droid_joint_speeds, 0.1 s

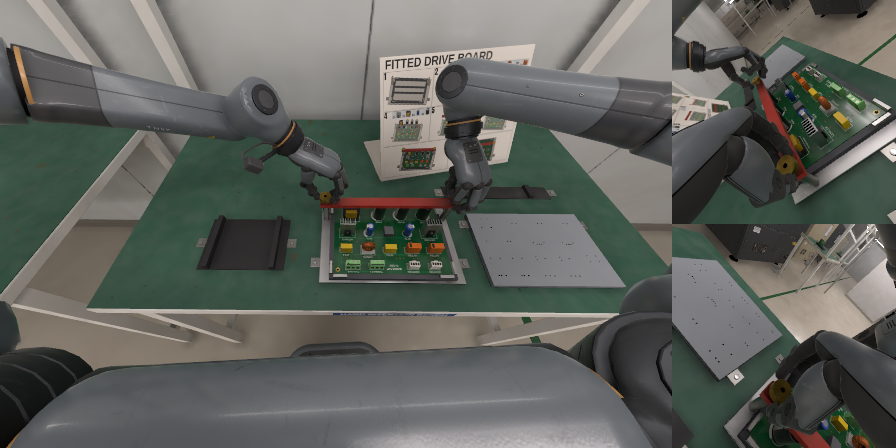R joints 78 78 -74 111 120 -113 -140, 443 -293 84, 0 0 -100, -97 -22 -1, 31, tips 17 23 124, 26 71 125, 6 71 125, -13 40 67. L joints 108 62 -117 107 -29 36 110, 462 6 86, 1 -1 -100, 6 100 -1, 18, tips 16 -30 123, 25 -66 124, 6 -64 123, -14 -43 56. Torso joints 545. Base. Head -3 56. Camera 121 -4 476, 56 -3 -83, -5 -100 0

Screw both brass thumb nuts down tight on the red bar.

[-0.01, -0.01, 0.00, -0.05, 0.02, 0.02, 0.05, 0.74, 0.001, 0.030, 0.000, -0.005, -0.031, 0.000, 0.000, -0.025, 0.000, 0.000, 0.000, 0.000, -0.23, -0.15, 0.23, -0.29, 0.09, 0.48, -0.58, 0.96, 0.000, 0.000, 0.000, 0.000, 0.000, 0.000, 0.000, 0.000, 0.000, 0.000, 0.000, 0.000, -0.001, 0.000, 0.000, 0.00, 0.00, 0.00]
